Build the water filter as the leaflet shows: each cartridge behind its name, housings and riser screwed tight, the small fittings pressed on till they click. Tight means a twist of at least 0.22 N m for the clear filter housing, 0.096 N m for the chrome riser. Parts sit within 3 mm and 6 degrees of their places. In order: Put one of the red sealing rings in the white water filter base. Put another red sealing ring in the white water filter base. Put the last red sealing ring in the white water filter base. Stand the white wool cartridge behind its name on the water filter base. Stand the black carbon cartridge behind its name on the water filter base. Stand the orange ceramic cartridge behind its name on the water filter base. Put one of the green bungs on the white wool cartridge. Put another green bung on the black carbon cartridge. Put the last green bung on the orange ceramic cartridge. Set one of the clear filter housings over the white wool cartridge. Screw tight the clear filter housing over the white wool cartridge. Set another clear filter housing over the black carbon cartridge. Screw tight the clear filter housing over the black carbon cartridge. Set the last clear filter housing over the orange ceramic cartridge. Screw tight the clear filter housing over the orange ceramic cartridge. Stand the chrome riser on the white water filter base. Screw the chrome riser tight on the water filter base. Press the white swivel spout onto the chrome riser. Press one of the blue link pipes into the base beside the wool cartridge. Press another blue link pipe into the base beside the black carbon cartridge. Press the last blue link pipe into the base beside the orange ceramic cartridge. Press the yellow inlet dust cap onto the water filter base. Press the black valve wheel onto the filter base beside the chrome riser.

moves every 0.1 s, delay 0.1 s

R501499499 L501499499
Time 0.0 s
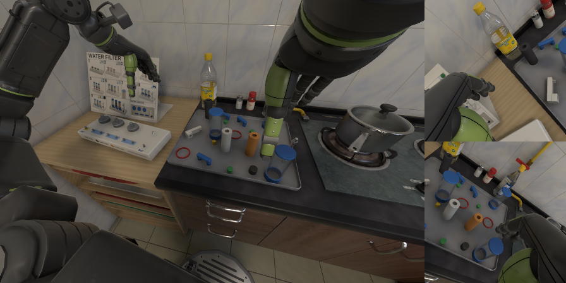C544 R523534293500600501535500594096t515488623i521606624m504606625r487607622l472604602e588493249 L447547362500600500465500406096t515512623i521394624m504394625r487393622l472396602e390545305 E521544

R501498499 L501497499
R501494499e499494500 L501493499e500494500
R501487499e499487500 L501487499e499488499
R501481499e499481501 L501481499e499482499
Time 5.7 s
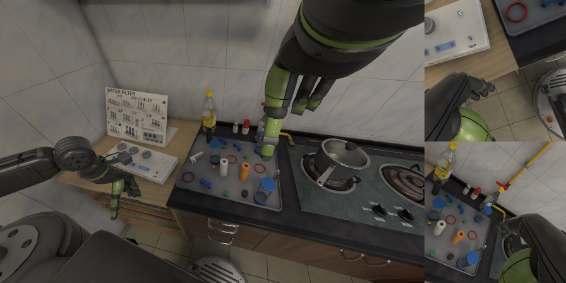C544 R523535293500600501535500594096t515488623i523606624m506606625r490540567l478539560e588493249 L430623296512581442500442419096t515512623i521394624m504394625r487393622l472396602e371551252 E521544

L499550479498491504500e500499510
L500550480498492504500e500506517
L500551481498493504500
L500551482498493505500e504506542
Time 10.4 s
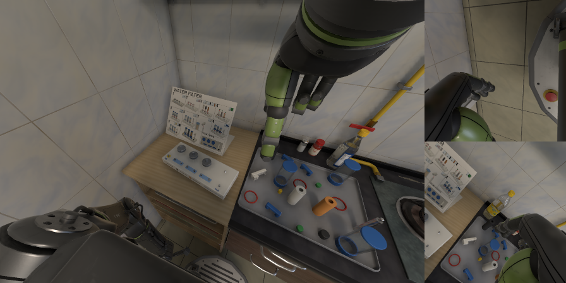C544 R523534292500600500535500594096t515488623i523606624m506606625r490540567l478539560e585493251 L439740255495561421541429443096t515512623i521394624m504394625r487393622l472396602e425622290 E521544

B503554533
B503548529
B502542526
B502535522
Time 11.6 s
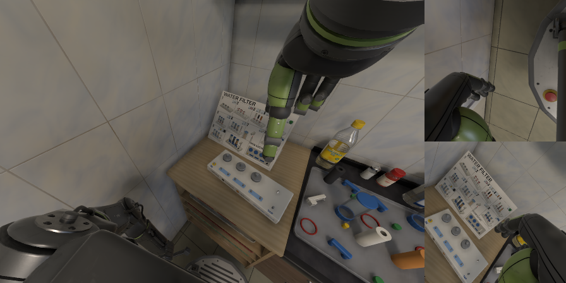C544 R523534292499600501535500594096t515488623i523606624m506606625r490540567l478539560e587493249 L439740255495561421541429442096t515512623i521394624m504394625r487393622l472396602e428622290 E521544

E499500
E484500
L501499499 E456501
R502499498 E422502
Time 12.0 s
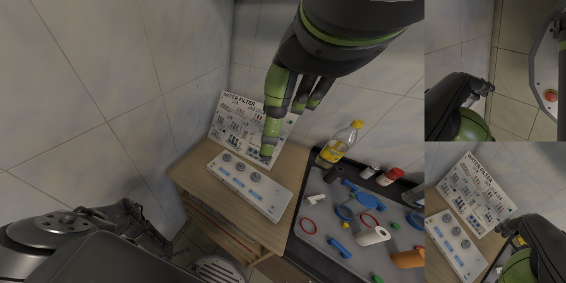C544 R522534293500600500534500594096t515488623i523606624m506606625r490540567l478539560e587493250 L439740254496561421542429443096t515512623i521394624m504394625r487393622l472396602e428622289 E520544

E393503
E377503
E377503
E395502
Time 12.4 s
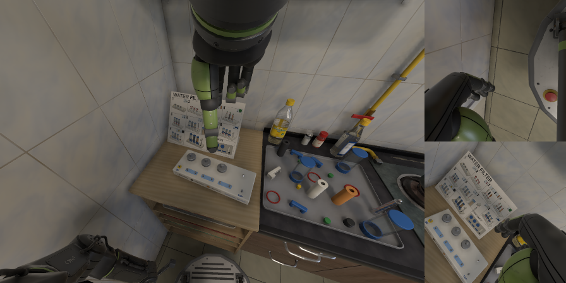C545 R491534297500600500488500599096t515488623i523606624m506606625r490540567l478539560e569492287 L434740225532561427563429468096t515512623i521394624m504394625r487393622l472396602e408622251 E493545

E428501
hold
hold
hold
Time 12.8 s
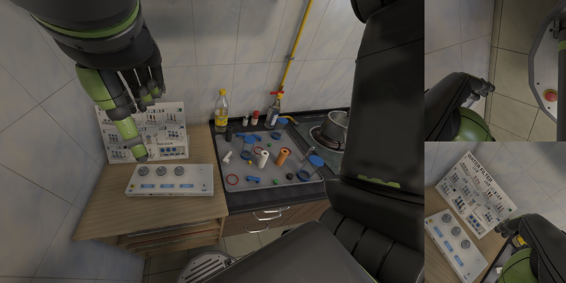C545 R472534291499600500459500591096t515488623i523606624m506606625r490540567l478539560e548492306 L438740205552561440570429489096t515512623i521394624m504394625r487393622l472396602e406622222 E476545

hold
hold
hold
R502501500t500501500i500499500m500499500
R507509504500496500500t500512501i500485501m500488500
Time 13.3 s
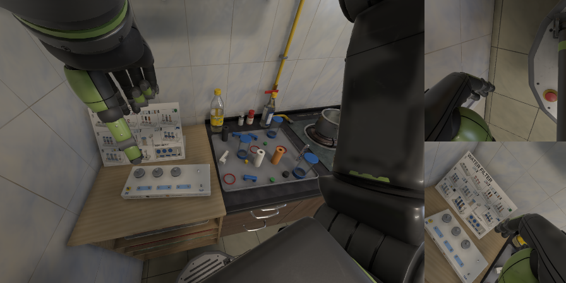C545 R471534291499600500458500591096t515488623i523605624m506606625r490540567l478539560e547492306 L439740205553561441570429489096t515512623i521394624m504394625r487393622l472396602e406622221 E475545

R512518510500492500500
R517526515500488500500t500512501i501495500m500488500
R520531518499484500500t500504500i501498500m500495500
R520533518499482500500t500504500i500497500m500499500
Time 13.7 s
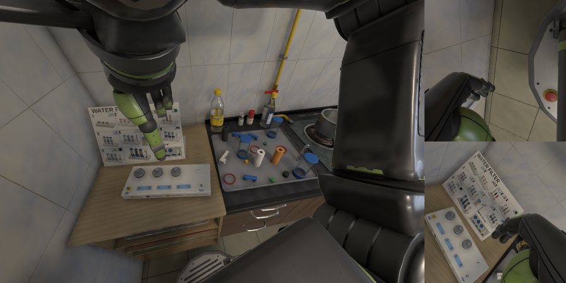C545 R477545297500600500443500582076t515502625i524593625m506592625r490540567l478539560e557502315 L439740205553561441570429489096t515512623i521394624m504394625r487393622l472396602e406622221 E475545

R519532518500481500500t500514500i499490500m500495499r500501498l501501498
R518530516500481501500t500506500i500498500m500497500r500501499l501500500
R518529515500482501500t500497500i500503500m500499500
R517528514500482500500r500500501
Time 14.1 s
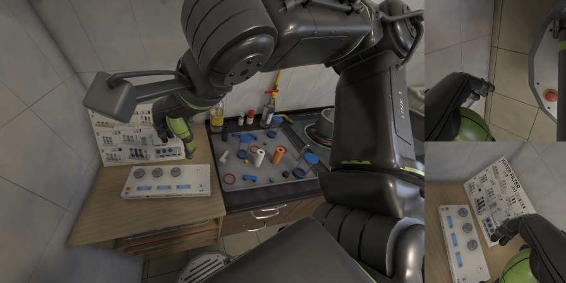C545 R484559304499600500423499563065t515508625i524588625m506589625r490541565l479539559e571519323 L439740205553561441570429489096t515512623i521394624m504394625r487393622l472396602e406622221 E475545

R516527514500481500500i500502500e534535502
R515526514500481500500m500501500
R515526514500481500500
R515526513500481500500
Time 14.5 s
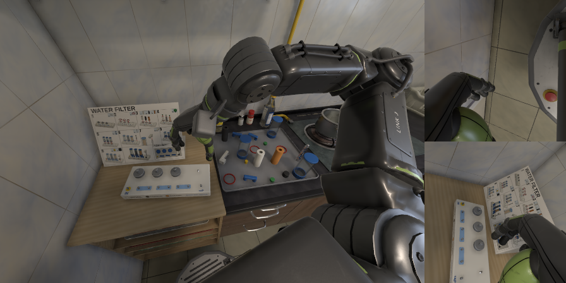C545 R490569309500600500410500543072t515504625i524590625m506590625r490540566l479539559e582530324 L439740205553561441570429489096t515512623i521394624m504394625r487393622l472396602e406622221 E475545

R515525513500481501500
R514524513500482501500
R514524513500482500500
R514525513500481500500
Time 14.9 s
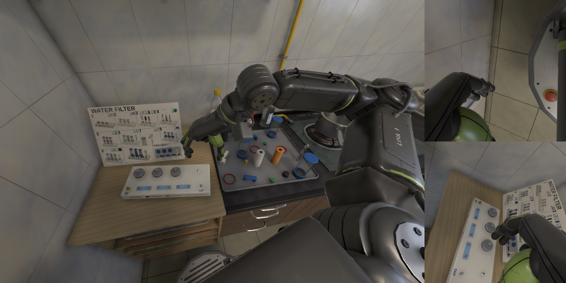C545 R497581316500600499401500513072t515504625i524590625m506590625r490540566l479539559e594545320 L438740205553561441570429489096t515512623i521394624m504394625r487393622l472396602e406621221 E475545

R514525513501481500500
R513524513501481500500
R513524512500481500500
R514524512500481500500
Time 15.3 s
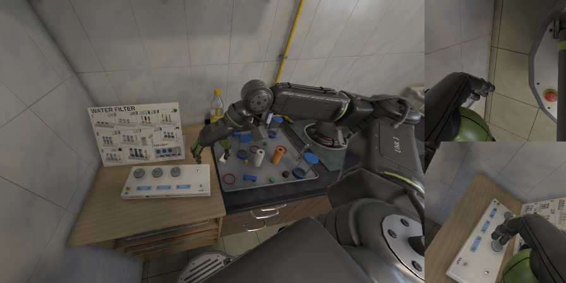C545 R502591321500600500401500488072t515504625i524590625m506590625r490540566l479539559e598550317 L438740205553561441570429489096t515512623i521394624m504394625r487393622l472396602e406621221 E475545

R514524512501481500500e502507498
R514525513501481500500e500506500
R514525513500481500500
R514526512500481500500
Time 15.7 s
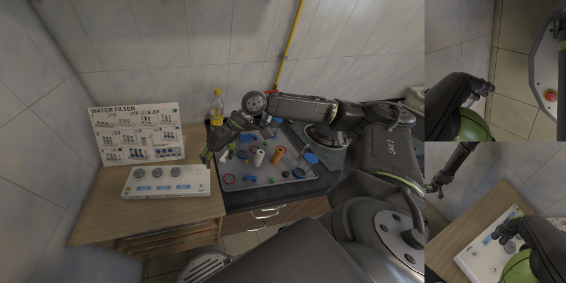C545 R508602327500600500408500461072t515504625i524590625m506590625r490540566l479539559e599554317 L438740205553561441570429489096t515512623i521394624m504394625r487393622l472396602e406621221 E475545

R513527512501481500500
R513528512501481500500
R512529511500482500500
R511530510500481500500
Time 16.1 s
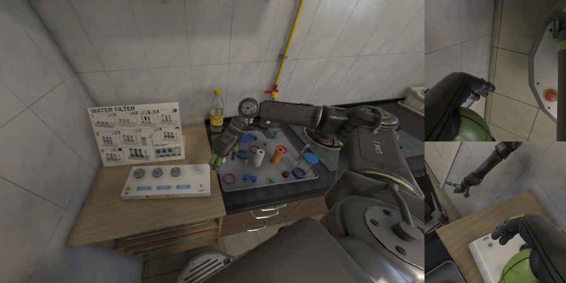C545 R514614333500600499423500437072t515504625i524590625m506590625r490540566l479539559e596559319 L438740205553561441570429489096t515512623i521394624m504394625r487393622l472396602e406621221 E475545

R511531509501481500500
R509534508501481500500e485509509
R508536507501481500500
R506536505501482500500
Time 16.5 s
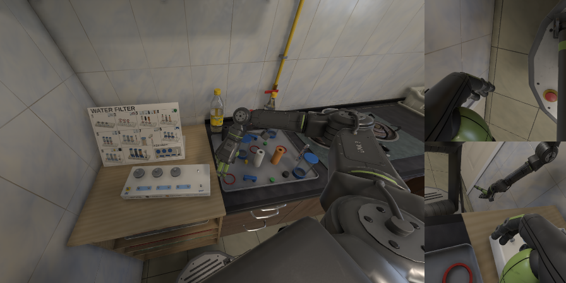C545 R518631337500600500446499416072t515504625i524590625m506590625r490540566l479539559e589565323 L438740205553561441570430489096t515512623i521394624m504394625r487393622l472396602e406622221 E475545

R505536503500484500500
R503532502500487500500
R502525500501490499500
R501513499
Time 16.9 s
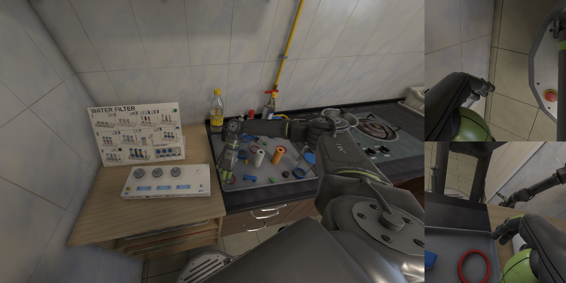C545 R520645339500600499464499407072t515504625i524590625m506590625r490540566l479539559e582571326 L439740204553561441570429489096t515512623i521394624m504394625r487393622l472396602e406622221 E475545

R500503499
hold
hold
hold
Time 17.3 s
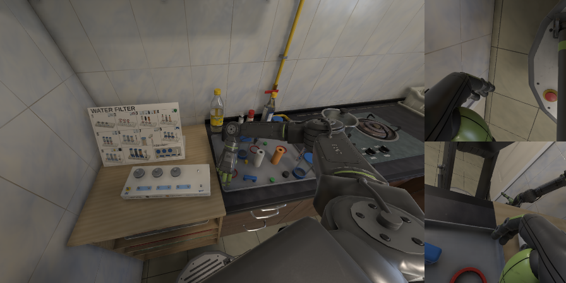C545 R520646339500600500465500406072t515504625i524590625m506590625r490540566l479539559e581572326 L439740204553561441570429489096t515512623i521394624m504394625r487393622l472396602e406622221 E475545

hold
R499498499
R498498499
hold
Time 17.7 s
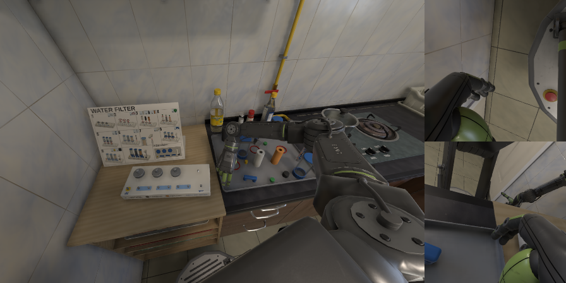C545 R520646339500600500465500406072t515504625i524590625m506590625r490540566l479539559e581572326 L439740204553561441570429489096t515512623i521394624m504394625r487393622l472396602e406622221 E475545

hold
hold
R501490499500497500500t500504500i500498500m500498500
R501480500500494500500t501517499i500492500m500491499r500500498l500501498e499489503
R502473503500491500500t500507500i500496500m500496500r500500499l500501500
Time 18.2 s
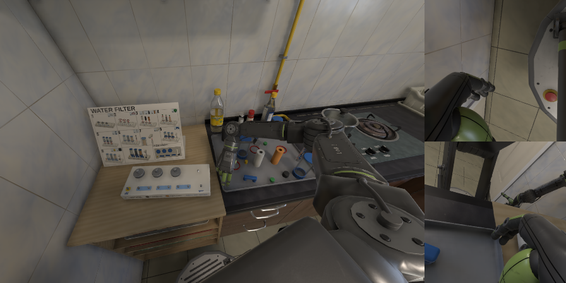C545 R520643339500600500468500405068t515506625i524589625m506589625r490540566l479539559e581570326 L438740204553561441570429489096t515512623i521394624m504394625r487393622l472396602e406621221 E475545

R504474506500487500500t500497500i501500500m500501501r500500501l500500501
R506480511500484500500i500503500m500503501r500500501
R507489515500483500500
R510500520500483500500t500498500
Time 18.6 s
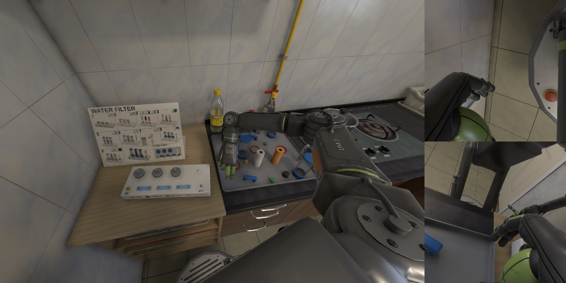C545 R522634343500600500487500401065t515508625i524587626m506587626r490540566l479539560e578567329 L438740205553561441570429489096t515512623i521394624m504394625r487393622l472396602e406622221 E475545

R513510524500483500500
R514518525500485499500
R513522524500488499500
R511520519501492500500
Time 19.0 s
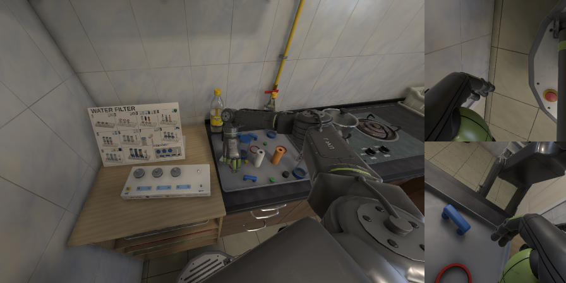C545 R526638352499600500508500400066t515507625i524588626m506587626r490540566l479539560e572569330 L439740204553561441570429489096t515512623i521394624m504394625r487393622l472396602e406622221 E475545

R508515513501495500500
R504507507501497500500
hold
hold
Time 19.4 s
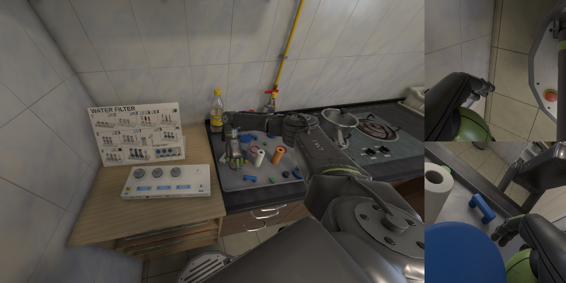C545 R530645358499600500517500401066t515507625i524588626m506587626r490540566l479539560e567572331 L439740204553561441570429489096t515512623i521394624m504394625r487393622l472396602e406622221 E475545

hold
R500499499
R500501499500500499500
R501503500
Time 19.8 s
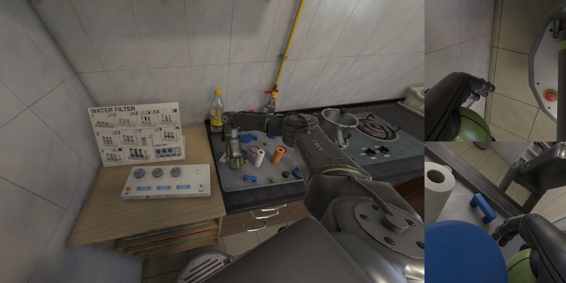C545 R530645358499600500517500401066t515507625i524588626m506587626r490540566l479539560e567572331 L439740204553561441570429489096t515512623i521394624m504394625r487393622l472396602e406622221 E475545

R501504500
R501504500
R500504499
R500504499
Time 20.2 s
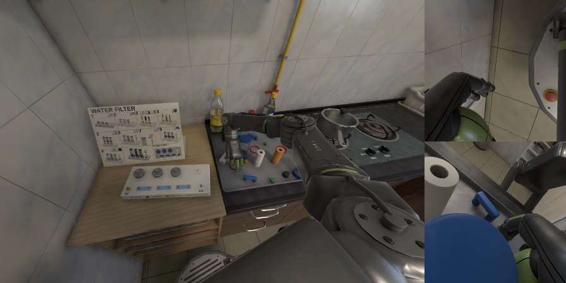C545 R530648359500600500517500401066t515507625i524588626m506587626r490540566l479539560e566573331 L439740204553561441570429489096t515512623i521394624m504394625r487393622l472396602e406622221 E475545

R500504500e496499501
R500504500
R500503499
R500504498
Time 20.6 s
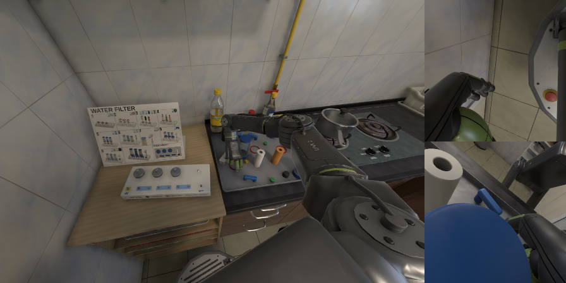C545 R530650359500600500517500401066t515507625i524588626m506587626r490540566l479539560e564573332 L439740204553561441570429489096t515512623i521394624m504394625r487393622l472396602e406622221 E475545

R500504499
R500504499
R500504499
R500498499
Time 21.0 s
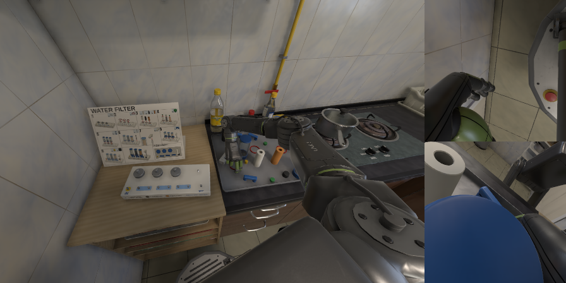C545 R530652359500600499517499401066t515506625i524588626m506587625r490540566l479539560e563574332 L439740205553561441570429489096t515512623i521394624m504394625r487393622l472396602e406621221 E475545

hold
R501499500
hold
hold
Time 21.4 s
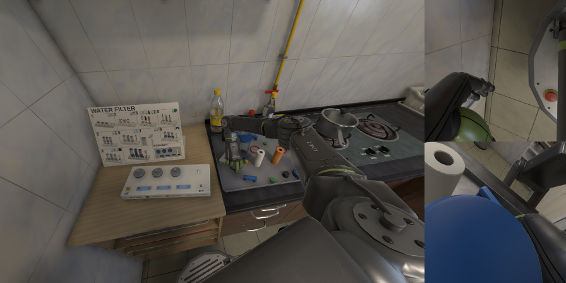C545 R530651359500600500517500402066t515506625i524588626m506587625r490540566l479539560e564574331 L439740204553561441570429489096t515512623i521394624m504394625r487393622l472396602e406621221 E475545

hold
Rt500504500i500495500m500495500
hold
Rt500504500i500496500m500495500
Rt500504500i500496500m500496500
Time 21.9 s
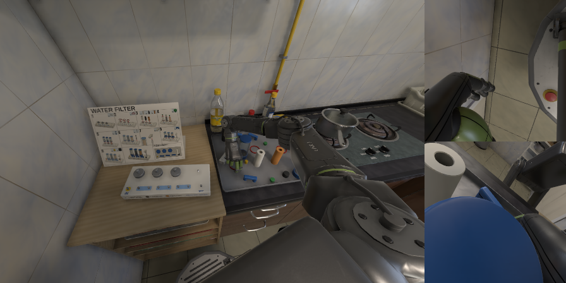C545 R530651359500600500517500401059t515510625i524583626m506583625r490540566l479539560e564574331 L439740204553561441570429489096t515512623i521394624m504394625r487393622l472396602e406621221 E475545

hold
Rt500501500i500499500m500499500
Rt500505500i500498500m500497500r500500499l500500499
R500500499t500507499i500497499m500496499r500500497l500500497
Rt500507499i500496499m500495499
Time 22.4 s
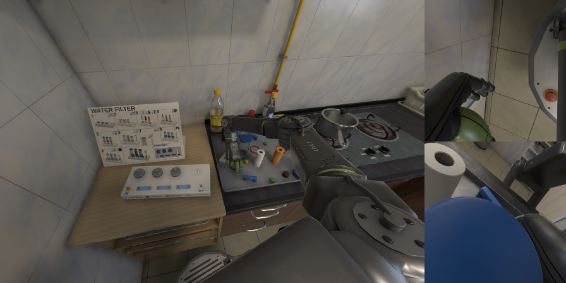C545 R530651359500600500517500401052t515513625i524580626m506580626r490540566l479539559e564574331 L439740204553561441570429489096t515512623i521394624m504394625r487393622l472396602e406622221 E475545

R500501499t500506499i500496500m500494499r500500497l501500497
Rt500505500i500496501r500500497
Rt500504500i500497500r500500497l500501498
Rt500503500m500498500r500501498
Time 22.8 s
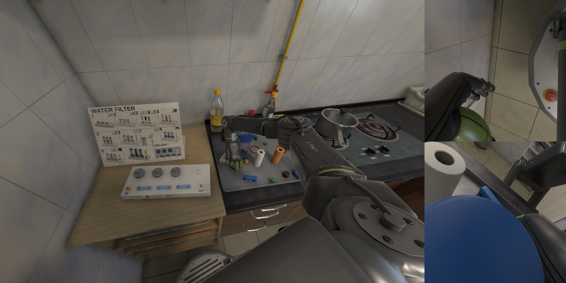C545 R530651359500600500517500401044t515517624i524576626m506576625r490540561l479539556e564574332 L439740205553561441570429489096t515512623i521394624m504394625r487393622l472396602e406621221 E475545

Rm500498500
Rt500501500r500501501
Rt499501500l500500501
Rr499500502l500499502
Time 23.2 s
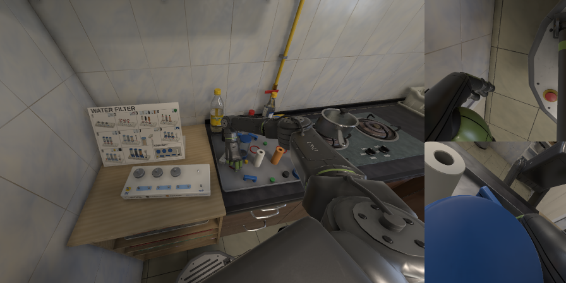C545 R530651359500600500517500401042t516518624i524575625m506575625r490541561l478540555e564574332 L439740205553561441570429489096t515512623i521394624m504394625r487393622l472396602e406622221 E475545

R500495499t499500500
R500487499500501500500r500499502l501500502
R495479498500504500500
R487476497500508500500
R475475495500512500500t500501500r500500501
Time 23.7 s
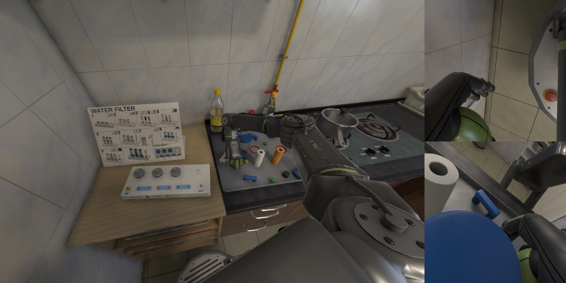C545 R528646358500600500513500401043t515517624i524575625m506575625r490540563l479540557e566571332 L439740204553561441570429489096t515512623i521394624m504394625r487393622l472396602e406621221 E475545

R462474493500513500500
R454475491500513500500e483491505
R451478491500513500500
R449479491500514500500
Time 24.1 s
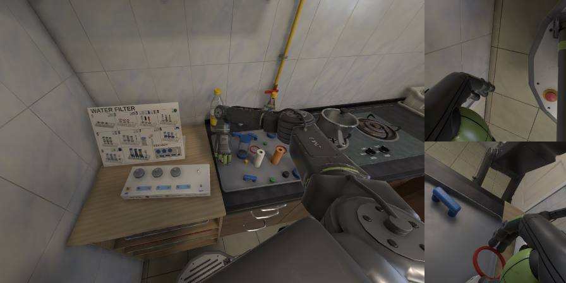C545 R512635356500600500494500400043t515517624i524575625m506575625r490540564l479540558e559568334 L439740204553561441570429489096t515512623i521394624m504394625r487393622l472396602e406621221 E475545

R449480491500515500500
R450481491501517501500l500499501
R450481491501518501500e479492502
R450480491500519501500
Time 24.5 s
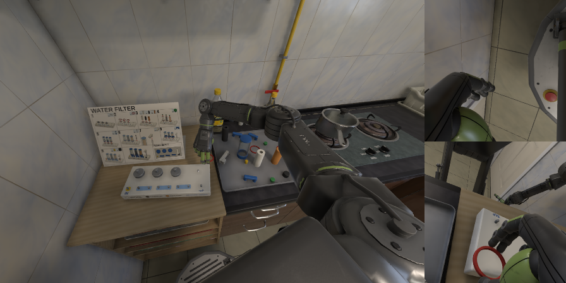C545 R493628353501600500474500403043t515517624i524575625m506575625r490540564l479540558e552567334 L439740204553561441570429489096t515512623i521394624m504394625r487393622l472396602e406621221 E475545

R451481492500519500500
R452481491501519500500
R453481491501519501500
R453481492501519501500e478491498
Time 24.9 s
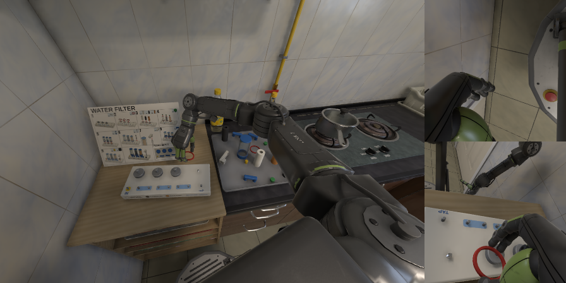C545 R469619349501600500446500416043t515517624i524575625m506575625r490540564l479539559e540564335 L439740204553561441570429489096t515512623i521394624m504394625r487393622l472396602e406621221 E475545

R453482492501519501500e475488498
R453482492501519501500t501501500
R453482492501519501500
R454483492501519501500
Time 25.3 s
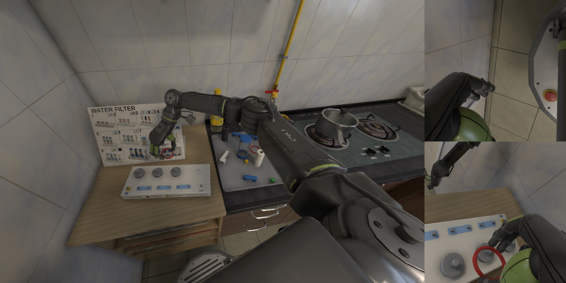C545 R448612346501600500424500435044t515517624i524575625m506575625r490540564l479539559e529559333 L439740204553561441570429489096t515512623i521394624m504394625r487393622l472396602e406621221 E475545

R456487492501519501500t500501500m500500501
R460494493501519501500e474491492
R464501494501518501500
R468509494501518501500
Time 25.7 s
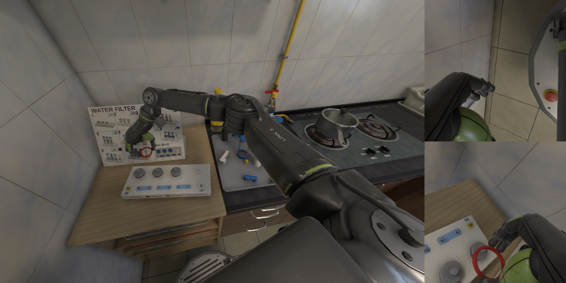C545 R429608344501600500409500458044t516516624i524575625m506576626r490540564l479539559e518556330 L439740204553561441570429489096t515512623i521394624m504394625r487393622l472396602e407621221 E475545

R472519495501519501500
R478530497501518501500
R485538497501516501500
R492539498501513500500m500499499e492514493
